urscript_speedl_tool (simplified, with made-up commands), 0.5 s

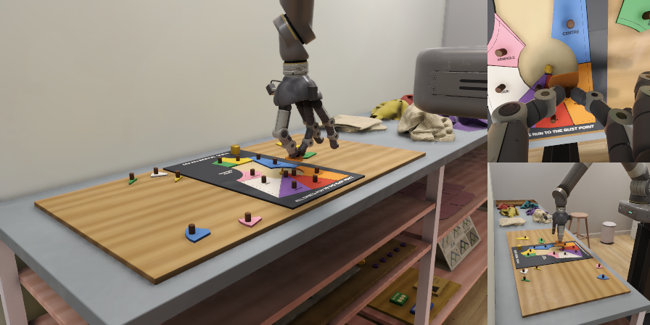R 127 236 995, 4 100 3, 82 -5 56, 6, tips 0 -17 176, 30 102 174, 0 12 178, -30 94 176. Base. Camera 315, -1 26 96, 100 3 0

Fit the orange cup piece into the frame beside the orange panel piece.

speedl(in_tool([0.001, 0.003, 0.054, 0.01, -0.01, 0.05]), a=5)
rq_move(255)
set_thumb([0.000, 0.000, 0.000])
set_index([0.000, 0.000, 0.000])
set_middle([0.000, 0.000, 0.000])
set_ring([0.000, 0.000, 0.000])
set_base([0.000, 0.000, 0.000])
